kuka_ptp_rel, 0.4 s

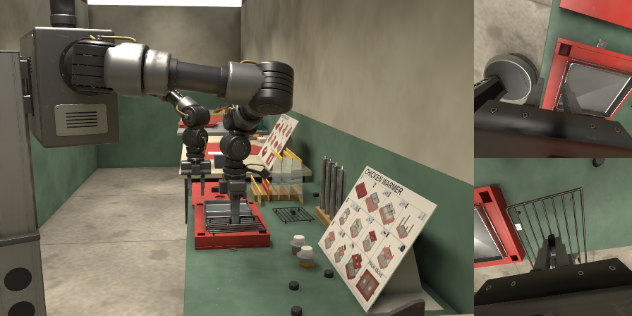R joints 84 30 -112 111 -68 -13 11, 440 -208 150, 0 0 -100, -35 -94 0, 11. L joints 85 24 -121 91 -57 -5 42, 515 214 112, 0 0 -100, 91 -42 0, 34. Torso joints 826. Base. Camera -155 -1243 566, 49 85 -20, 86 -50 0

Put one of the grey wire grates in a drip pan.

R: PTP_REL {A1 0.23, A2 -12.96, A3 1.67, A4 -12.84, A5 -0.66, A6 4.86, A7 2.35}
R: GRIP(0.0)
L: PTP_REL {A1 0.01, A2 -0.04, A3 0.01, A4 0.01, A5 -0.03, A6 -0.01, A7 0.05}
